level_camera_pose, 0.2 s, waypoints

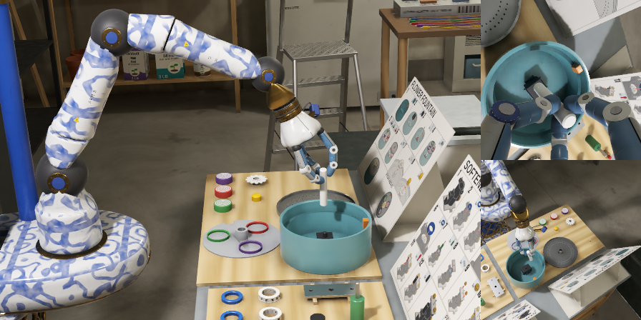R 149 692 1599, 46 89 -8, 42 -30 -86, 10, tips 0 -9 144, 8 7 144, -17 7 146. Base. Camera 879, -2 38 93, 100 5 0
R537673650546589492542470414010t500500500i500500500m500500500 B500500500

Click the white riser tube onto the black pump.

R537674643545589490540470413020t498523484i475487480m535480471
